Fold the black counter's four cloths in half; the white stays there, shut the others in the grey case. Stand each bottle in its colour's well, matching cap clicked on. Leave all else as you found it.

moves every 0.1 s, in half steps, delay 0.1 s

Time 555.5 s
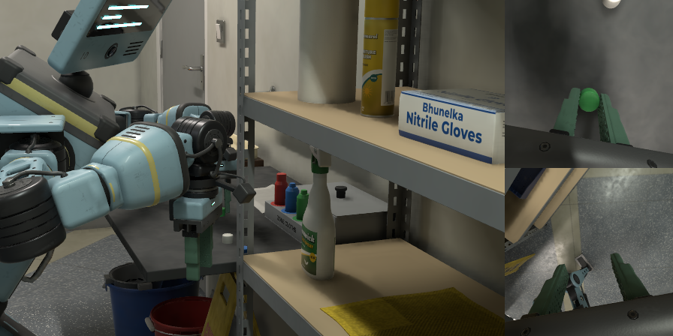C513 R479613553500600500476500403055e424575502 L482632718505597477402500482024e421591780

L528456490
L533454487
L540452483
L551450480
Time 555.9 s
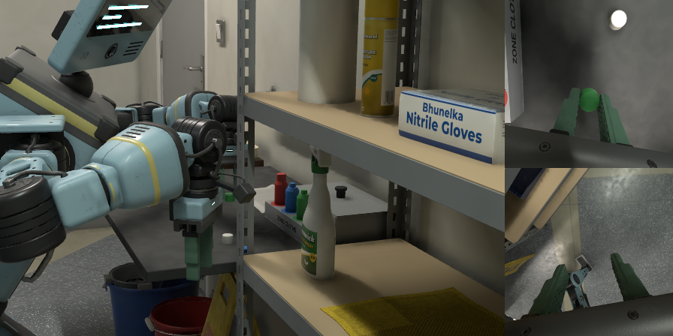C513 R479613553500600500476500403055e424575502 L489622715505597477402500482024e429588776

L558450477
L566452473
L570458472
L568468473
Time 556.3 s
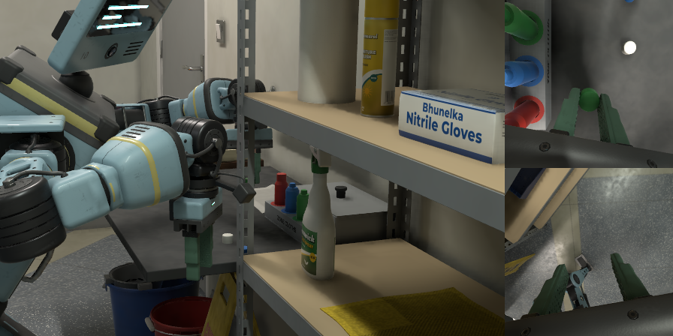C513 R479613553500600500476500403055e424575502 L503612709504597477402500482024e442583767

L568480473
L570492472
L573500470
L575502469
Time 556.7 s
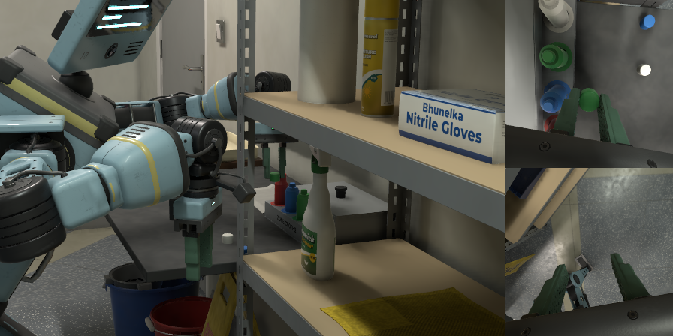C513 R479613553500600500476500403055e424575502 L518609703504597477402500482024e452579754

L573502470
L560502475
L540504483499500498500
L521506491
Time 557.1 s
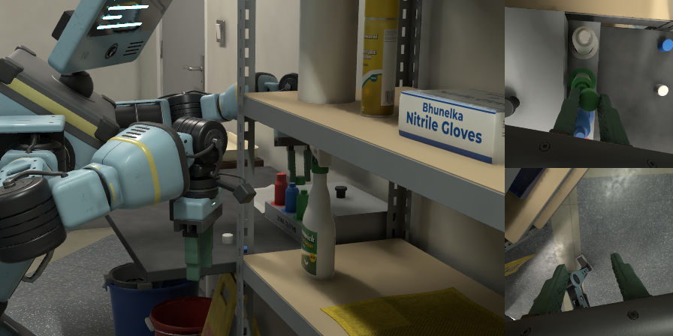C513 R479613553500600500476500403055e424575502 L530610698504597477402500482024e459577741

L507508499
L501510502
L500512500
hold
